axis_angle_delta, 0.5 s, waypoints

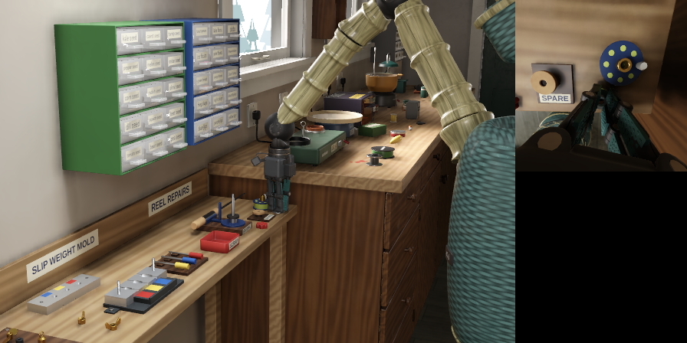R 574 -569 24, 1 -1 -100, -55 -84 1, 13. Camera 536 1450 606, 5 -97 -23, -100 -5 1

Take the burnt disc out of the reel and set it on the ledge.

position: 0.0 0.0 0.0; gripper: 4.4
